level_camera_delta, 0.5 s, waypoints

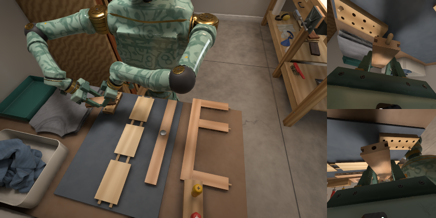R -347 633 531, 56 83 7, -11 -1 99, 50. L -316 634 535, -58 81 -6, 10 0 -99, 50. Base. Camera 1569, -3 80 60, 100 3 0

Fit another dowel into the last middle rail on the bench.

R500501500500500500528 L499500501500500500490 B500500499
